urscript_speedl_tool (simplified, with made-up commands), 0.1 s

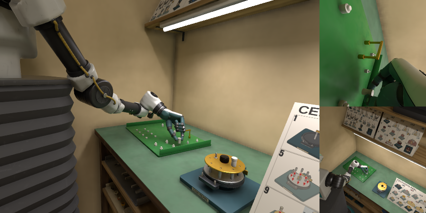R 95 282 752, 21 72 -66, 95 0 30, 2, tips 15 35 124, 16 60 126, 7 44 67, -10 41 60, -21 40 54. Base. Camera 323, 1 19 98, 100 -4 0

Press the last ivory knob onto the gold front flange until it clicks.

speedl(in_tool([0.016, -0.001, 0.011, 0.00, 0.00, 0.00]), a=5)
rq_move(255)
set_thumb([0.000, 0.000, 0.000])
set_index([0.000, 0.000, 0.000])
set_middle([0.000, 0.000, 0.000])
set_ring([0.000, 0.000, 0.000])
set_little([0.000, 0.000, 0.000])
set_base([0.000, 0.000, 0.00])
